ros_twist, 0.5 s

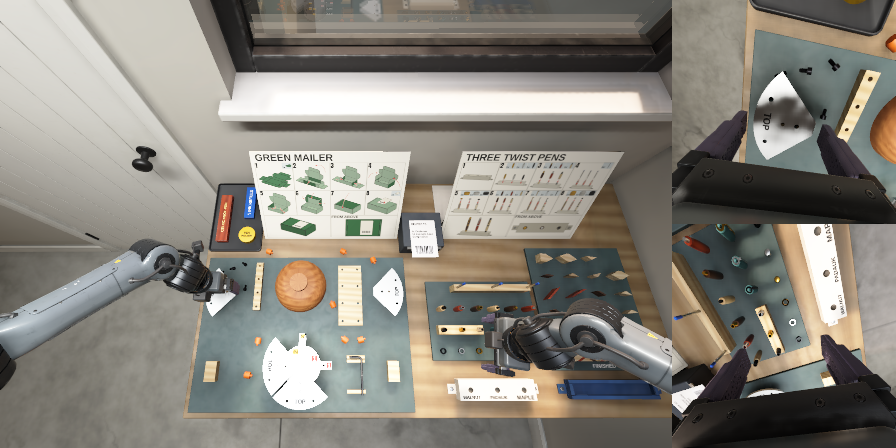R 220 -359 1029, 0 0 -100, -99 17 0, 94. L 364 334 924, 0 0 -100, 0 -100 0, 94. Base. Head 0 69. Camera 216 0 1813, 36 0 -93, 0 -100 0

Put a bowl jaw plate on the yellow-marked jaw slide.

right_twist: {linear: {x: 0.000, y: 0.000, z: 0.000}, angular: {x: 0.00, y: 0.00, z: 0.00}}
right_gripper: {position: 0.094}
left_twist: {linear: {x: -0.001, y: 0.000, z: -0.032}, angular: {x: 0.00, y: -0.01, z: 0.00}}
left_gripper: {position: 0.054}
cmd_vel: {linear: {x: 0.000, y: 0.000}, angular: {z: 0.000}}
head: {pan: 0.00, tilt: 0.00}
